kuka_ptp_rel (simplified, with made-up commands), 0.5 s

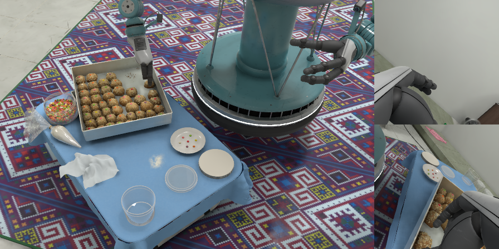R joints -21 15 16 78 99 -37 -107, 190 -342 61, -3 6 -100, 89 46 0, 25, tips 15 19 125, 15 75 126, 6 43 74. L joints -14 34 -27 114 16 29 81, 371 97 358, 31 -95 2, -95 -31 -1, 96, tips 15 12 123, 21 -106 124, 4 -106 125. Torso joints 24. Camera 1102 39 851, -67 -18 -72, -28 96 2

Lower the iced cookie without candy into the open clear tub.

R: PTP_REL {A1 4.28, A2 -0.94, A3 0.34, A4 -7.13, A5 1.33, A6 -1.41, A7 -5.00}
